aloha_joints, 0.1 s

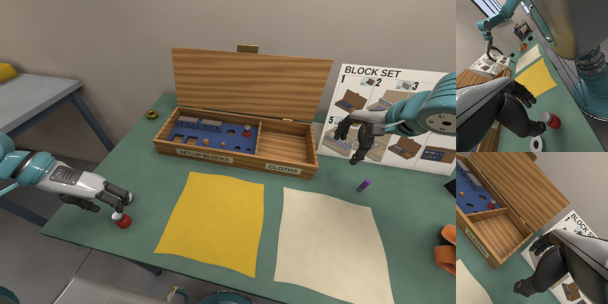R joints 98 56 -87 117 -117 70 -125, 520 -214 164, 0 0 -100, 99 17 0, 70, tips 15 4 124, 21 89 126, 4 89 125. L joints -21 51 41 133 101 -93 -51, 269 331 97, 1 -5 -100, -26 96 -5, 42, tips 15 -18 124, 21 -75 126, 4 -75 125. Torso joints 300. Base. Head 12 48. Camera 148 16 494, 66 14 -74, 21 -98 0
[-0.365, 0.884, 0.711, 2.329, 1.762, -1.626, -0.883, 0.44, 0.015, -0.018, 0.124, 0.021, -0.075, 0.126, 0.004, -0.075, 0.125, 1.718, 0.979, -1.521, 2.036, -2.051, 1.228, -2.175, 0.73, 0.015, 0.004, 0.124, 0.021, 0.089, 0.126, 0.004, 0.089, 0.125, 0.300, 0.000, 0.000, 0.000, 0.211, 0.836]

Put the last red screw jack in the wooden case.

[-0.387, 0.852, 0.673, 2.325, 1.716, -1.608, -0.929, 0.44, 0.015, -0.018, 0.124, 0.021, -0.075, 0.126, 0.004, -0.075, 0.125, 1.718, 0.979, -1.521, 2.036, -2.051, 1.228, -2.174, 0.73, 0.015, 0.004, 0.124, 0.021, 0.089, 0.126, 0.004, 0.089, 0.125, 0.300, 0.000, 0.000, 0.000, 0.212, 0.835]
